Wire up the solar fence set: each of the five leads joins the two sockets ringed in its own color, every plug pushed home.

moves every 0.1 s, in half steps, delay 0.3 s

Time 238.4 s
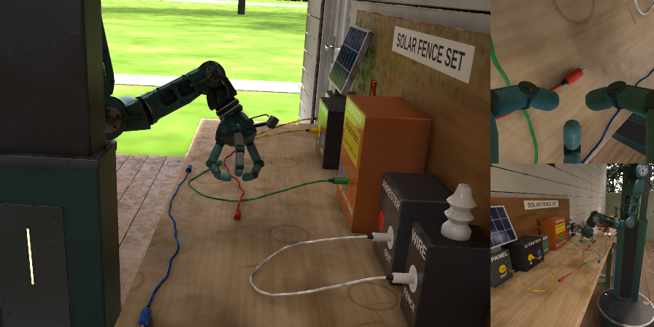C518 R501598521508579439419470450030t500477637i520512637m480511636e430562510

hold
hold
R502512492500498500500
R504526482500496500500
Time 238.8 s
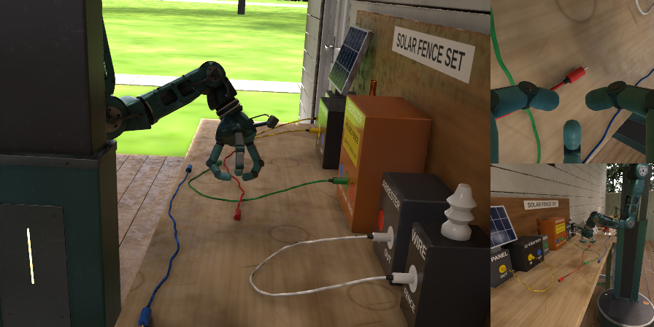C518 R501598521508579439419470450030t500477637i520512637m480511636e430562510

R504540468500494500500
R504546460500492500500
R502544462
R500540470500496500500
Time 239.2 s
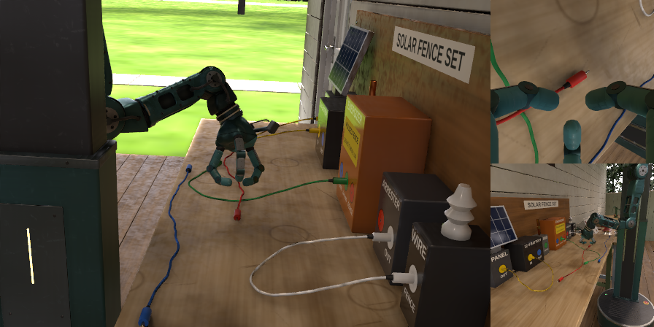C518 R502601519509579439420470449030t500477637i520512637m480511636e429562509

R498530478
R498520486t500504500i497498500m502499500
R500512494t500506500i495497500m504498500
R500512498
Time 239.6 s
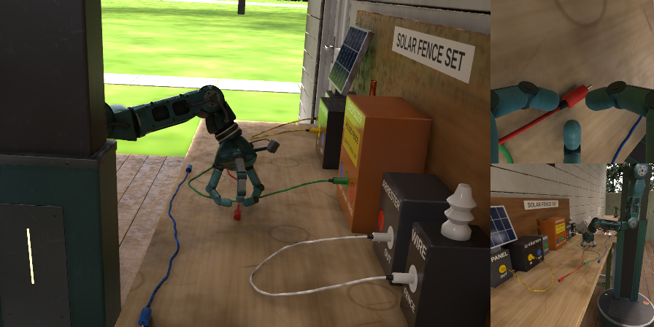C518 R502610511511579439422469446030t500477637i520512637m480511636e425563505

R500512498t500504500i495497500m504498500
R500510500t500503500i495497500m504498500
R500510500t500503500i495497500
Rt500504500i495497500m504498501
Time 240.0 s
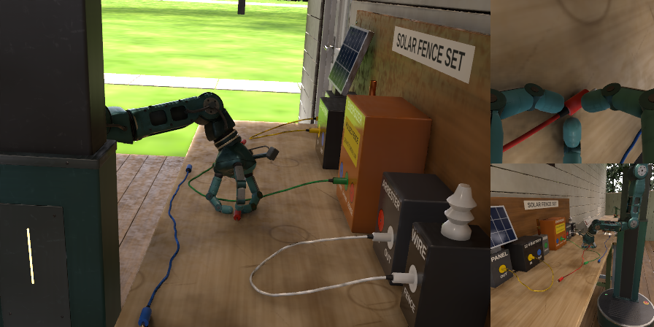C518 R502613510511579439422469446020t500482636i516509637m483510636e424563505

R502510498t500504500i499500500m503498501
Rt500499500m504498501
R500510498500500500500t500503497i494497496m504498497
hold
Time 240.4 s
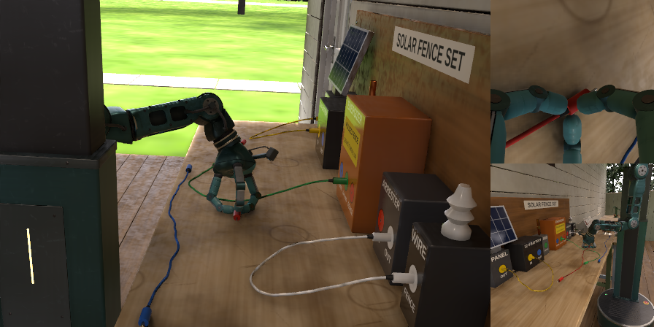C518 R502613510511579439422469446013t500486637i513507637m487508636e424563505

hold
R502508498m504498497
R502506498
R502502498
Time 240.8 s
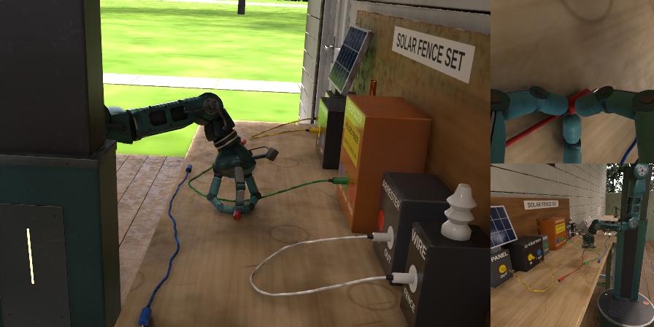C518 R502613510511579440422469445010t500486636i510506634m488507636e424563505

R502492498
R500482498
R500470498t500503498i497498499m504497497
R500464500t500504498i497498499m505497497
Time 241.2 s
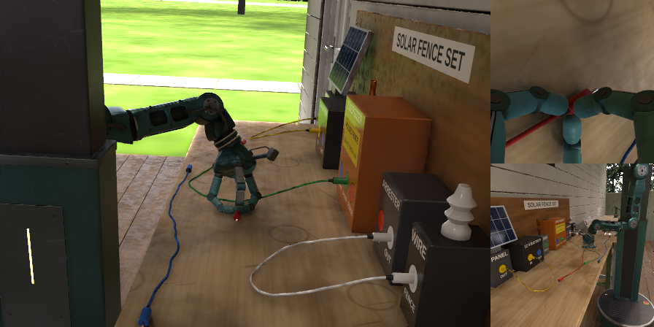C518 R502613510511579440422469446010t500486636i509505634m487507636e424563505

R500462500
R500466500t500505498i497498499m506497497
R500480500t500505497i496498498m506496496
Rt500506496i495497497m507496495
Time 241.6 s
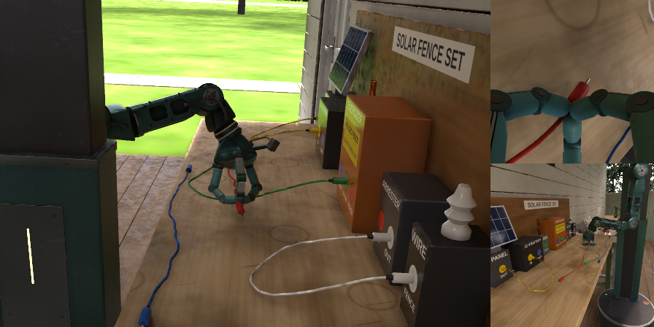C518 R502607510511579440422469446003t500488635i506503633m490506634e424563505

Rt500507496m509495494
Ri494497497
Rt500508495i494496496m510494493
R502498500t500509494i493496495m511494492
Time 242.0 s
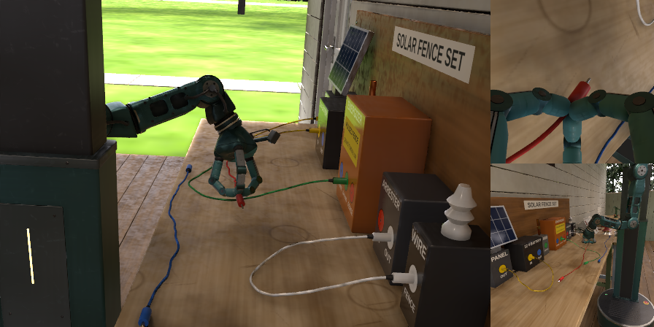C518 R502604510511579440422469446003t500489636i505503633m490506635e424563505

R510494494496494502500t500510494i492495494m512493491
R520490484492486502500
R530486474490478502500t500511492i491495492m514492489
R538482468488474502500t500512492i490494492
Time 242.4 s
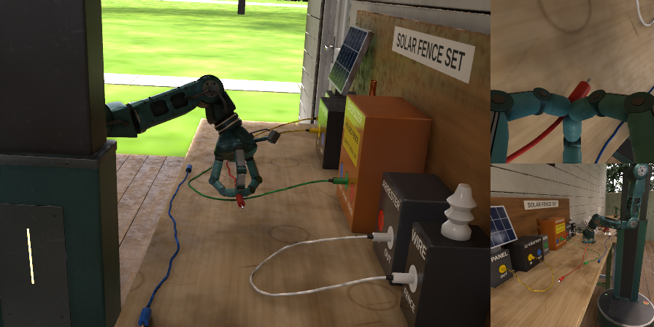C518 R502603510511579439422469446002t500489636i504503633m490506636e424563505

R546478464488468504500t500512491i489494491m515491487
R550478460488464504500
R552478458490462504500
R552480458492462504500
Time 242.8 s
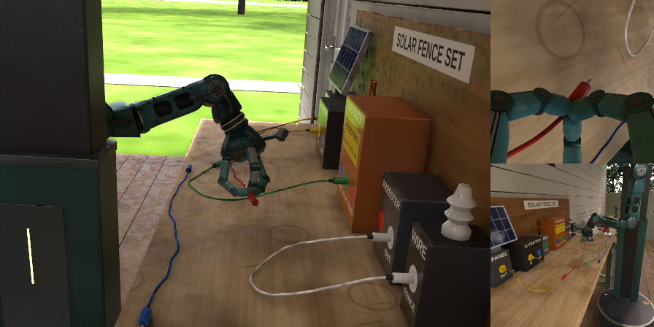C518 R510600504520574436432463436002t500489637i504502633m490506637e426563505

R550482458494462502500
R546484458496462502500
R544486460498460502500
R542488460500460502500
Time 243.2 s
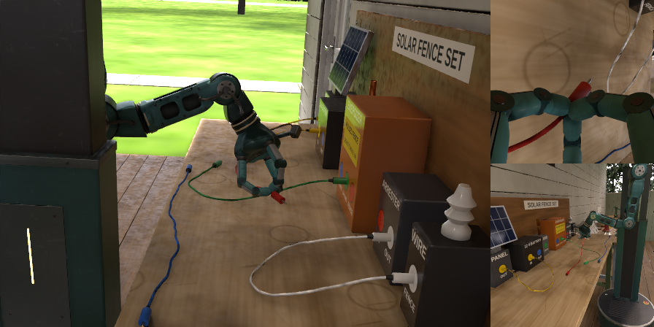C518 R521595495535571438453456423001t500489637i504502633m490506637e429563505

R538492460500462500500
R536492460502462500500
R530496462504462500500
R526496462504460500500
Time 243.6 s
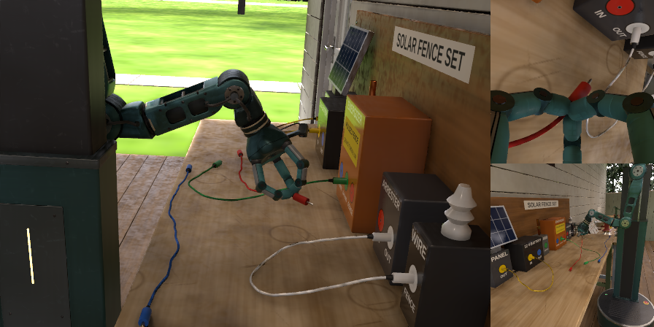C518 R531593487550571450477455414001t500489637i504502633m490506637e433562503

R522500462506462500500
R520500464508462500500t500514490i488493490m517490486
R518502464510462502500t500513491i489493491m516491487
R520506466508464504500
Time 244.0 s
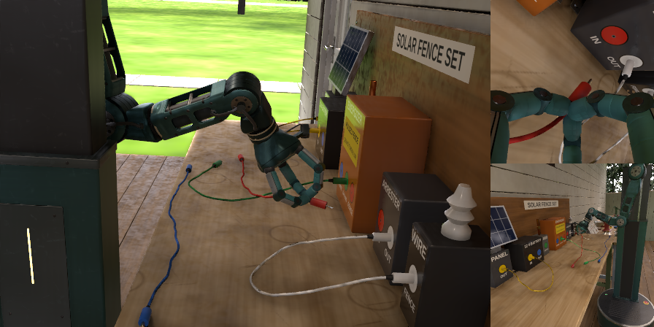C518 R537592480562572468502458409001t500489637i504502633m490506637e439561498

R530512470508470504500t500513490i488493490
R538516478508478504500
R538516486504488504500
R532514494
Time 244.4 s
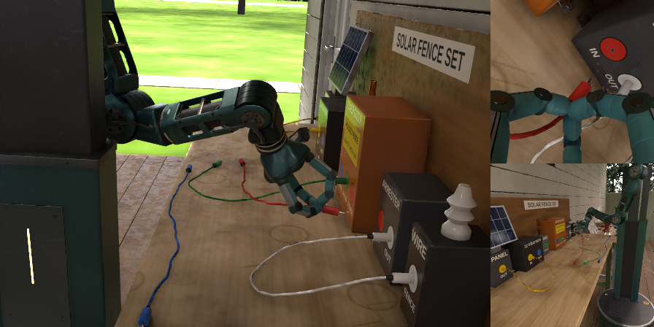C518 R542593473566574490527464411001t500489637i504502634m490506637e448558491

R518508500500498500500
hold
hold
hold
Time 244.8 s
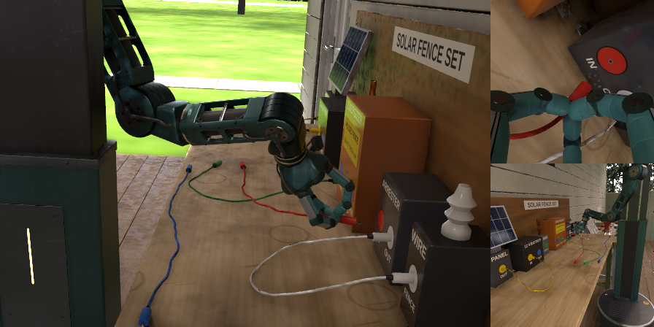C518 R549597470565576497535467412001t500489637i504502634m490506637e457552485

R500500500
hold
hold
hold
hold
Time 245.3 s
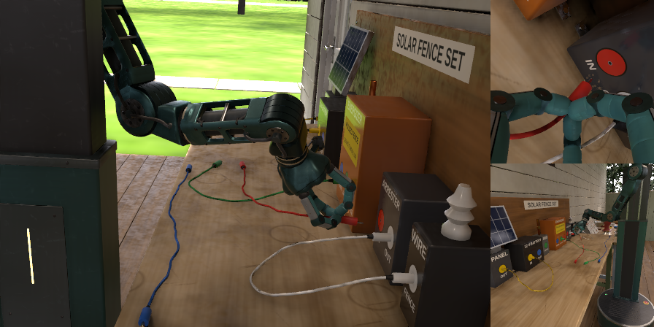C518 R549597471566575498535467412001t500489637i504502634m490506637e458552485

hold
R502500500500500498500
R510500500500500492500
R518502498500500484500
R522502498498500478500
R522500500498500478500
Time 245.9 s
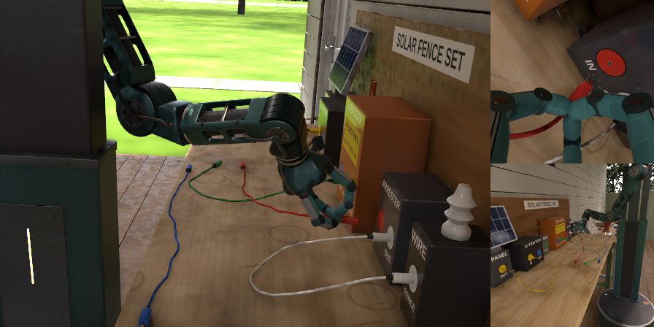C518 R550596471566575498535467412001t500489637i504502634m490506637e458552485

R520500500
R516500500500500496500
R516498500
R514500500
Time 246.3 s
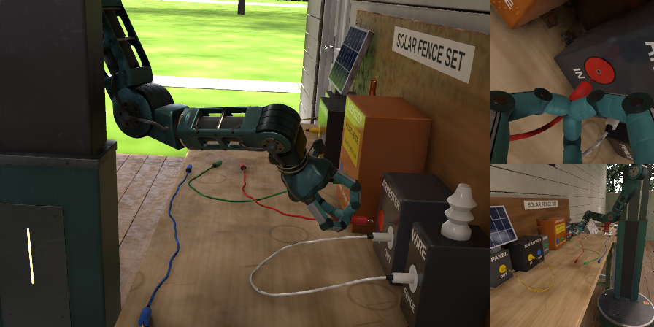C518 R554597470575566497530462413001t500489637i504502634m490506637e456553485

R514500498
R514500500
R512496500t500515489i486492488m518489484
Rt500517487i485491485m520488481
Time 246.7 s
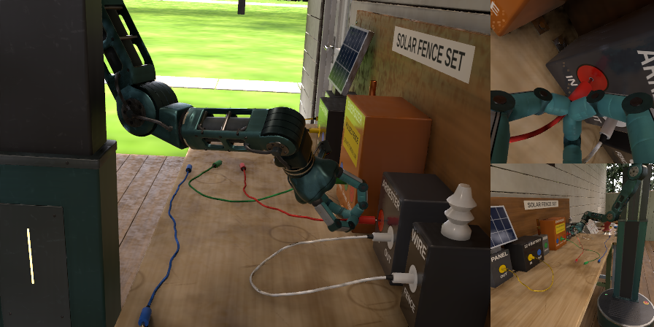C518 R558597470577564497529461413001t500489637i504502634m490506637e459552485

R506498498t500518485i483490483m522487479
hold
hold
R512498498
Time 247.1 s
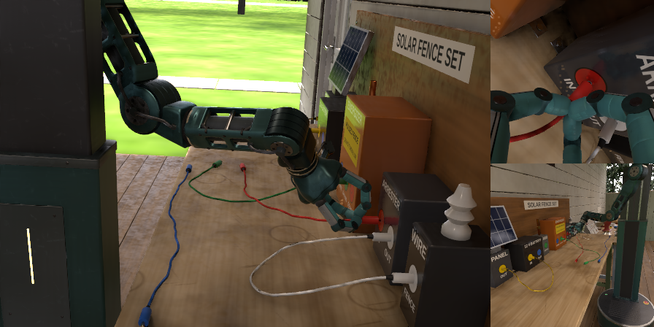C518 R559597471576564498530462413001t500490637i504502634m490506637e460551484

R516498498
R520498498
R524498498
R530496498
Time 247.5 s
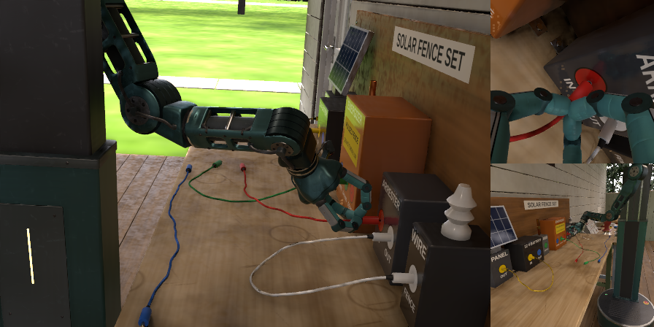C518 R559597470576565498530462413001t500490637i504502634m490506637e461551484

R528498498
R528496498
hold
hold
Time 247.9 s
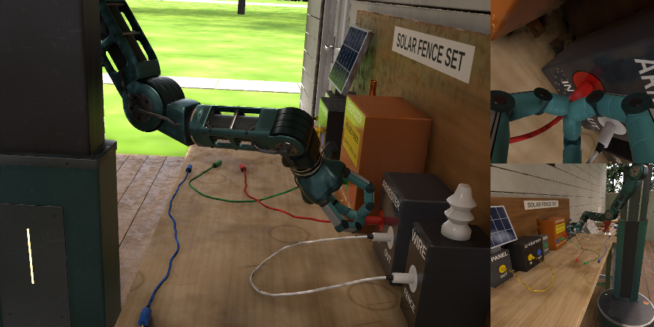C518 R560597470576565498530462412001t500489637i503502633m490506637e463549484

R514498498500500498500
R504500500t500518486i484491485
R500502500500500500500t500513489i489494490m517490485
Rt500503495i500500498m506497494
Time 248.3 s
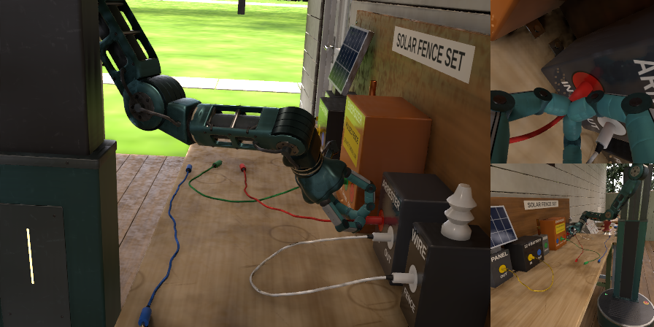C518 R560597470576565498530462412001t500489637i503502633m490506637e463549483

Rt500496499i509505503m498501499
Rt500495499i510506503m496502499
Rm495503500
Rm497502501
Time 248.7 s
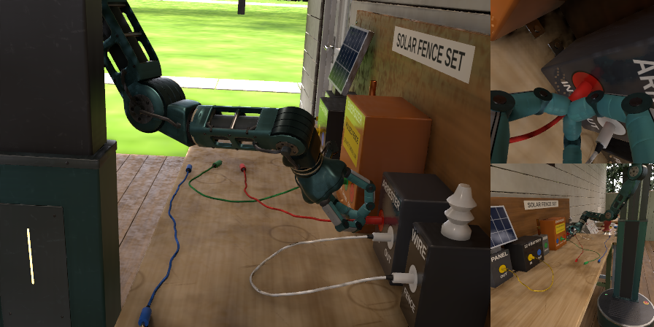C518 R560597470576565498530462412001t500489637i504502633m490506637e462550484

hold
Rt500497500i503502500m498501500
R496498500t500492501i507504501m494504500
R492496500
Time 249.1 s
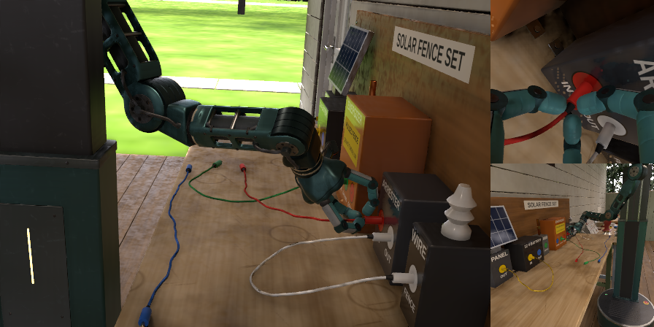C518 R561597470576565498530462412015t500484636i513508636m486508636e462550484

R488488500i505503500
R482478500t500499500
R472464504502500500500
R460454512504500502500
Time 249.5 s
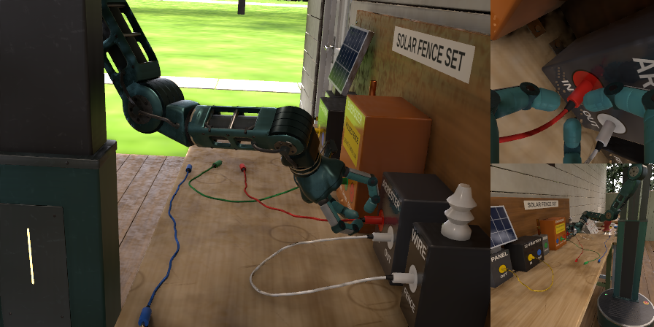C518 R559596470576565498530462412029t500477637i520511637m481511637e461551484

R448458534514500506500
R442474558526500508500
R445492574534500512500
R453504578536498512500
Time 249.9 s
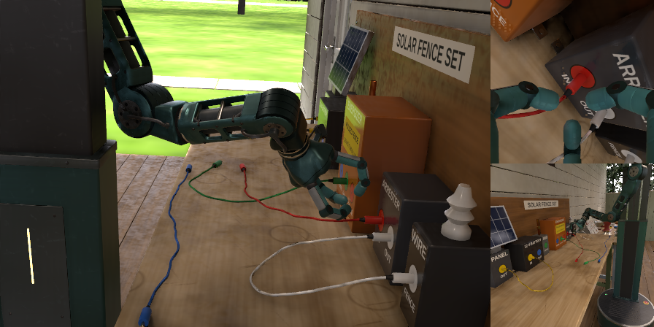C518 R553588472575566499530465412030t500477637i521512636m480512637e457553485

R457508576536498514500
R457508572538498514500
R457506570536496516500
R457506568536496518500
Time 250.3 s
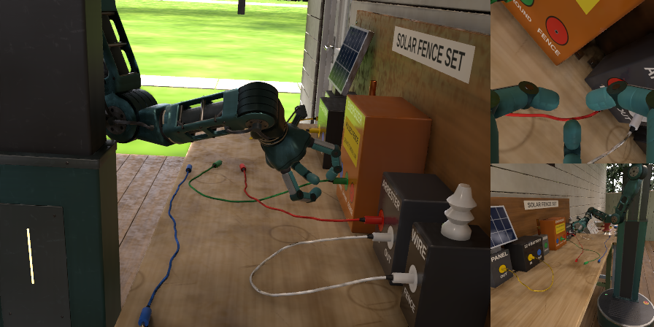C518 R541587488569570516532489406030t500477637i521512636m480512637e449557489

R457506566534496520500
R457508566532496522500
R460510564528494524500
R462510562528494528500
